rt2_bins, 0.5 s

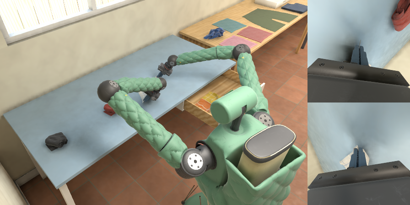R 983 -150 840, 43 35 -83, -53 -65 -55, 2. L 782 95 843, 42 34 -84, 65 53 55, 2. Base. Camera -439 757 2031, 64 -39 -66, -52 -85 -1

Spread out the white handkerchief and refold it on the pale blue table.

0 122 122 113 130 125 128 242 122 123 113 130 125 128 255 128 128 128
